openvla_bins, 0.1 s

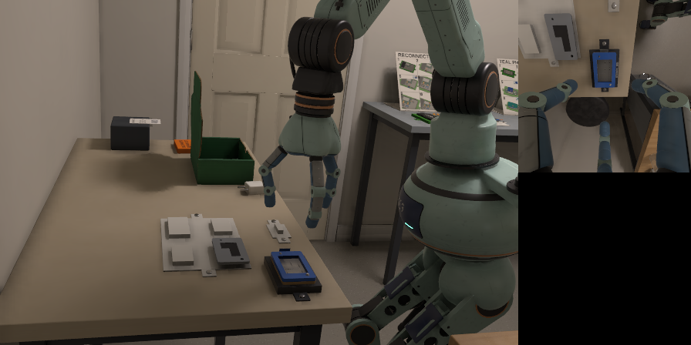R 69 53 809, -8 95 30, 94 17 -29, 89, tips 0 -53 147, 46 26 147, -45 26 147. Camera 439, 8 -95 -32

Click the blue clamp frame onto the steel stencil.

128 126 127 128 128 128 161 128 128 128 128 128 128 128 128 128
